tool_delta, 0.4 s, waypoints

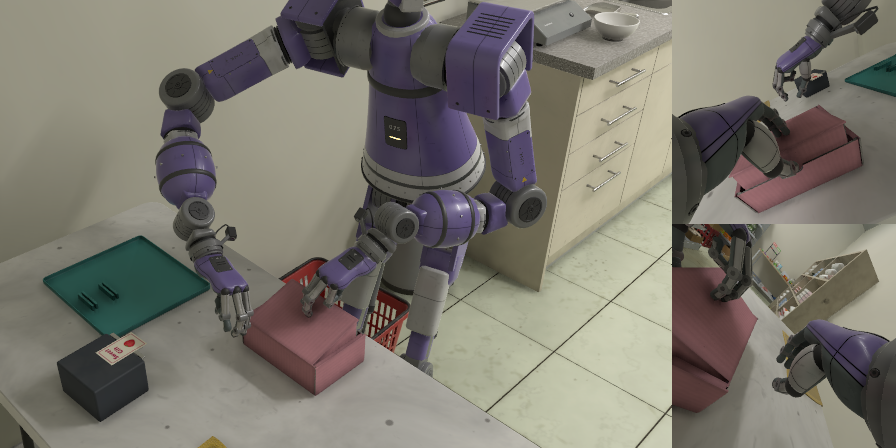R -178 949 1122, 4 91 -41, 62 -34 -70, 24, tips 15 27 124, 24 67 125, 7 66 125, -10 40 66. L -17 957 1201, -35 94 -6, 67 29 68, 47, tips 15 -16 124, 24 -75 125, 7 -81 125, -10 -42 60. Base. Camera 1054, 1 54 84, 100 -2 0

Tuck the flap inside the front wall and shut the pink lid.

R473474489488493531500t500500500i500499500m500500500r500500500 L497511515494501499502t500502500i500496500m500504499r500501506 B500500500
